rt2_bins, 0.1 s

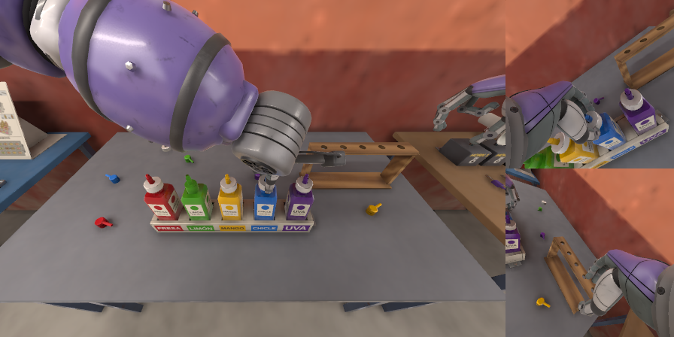R 489 -442 288, 0 0 -100, 87 49 0, 46, tips 15 16 124, 24 77 125, 6 77 125, -10 40 66. L 434 -33 188, 0 0 -100, -100 -2 0, 31, tips 16 -24 124, 24 -70 125, 6 -70 125, -10 -40 64. Base. Head 0 45. Camera 176 0 487, 71 0 -71, 0 -100 0

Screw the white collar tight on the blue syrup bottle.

0 128 128 128 128 128 128 133 128 128 128 128 128 128 128 128 128 128 128 128 128 128 128 128 129 87 214 128 127 127 128 129 127 128 129 127 128 128 127 128 128 128 128 128
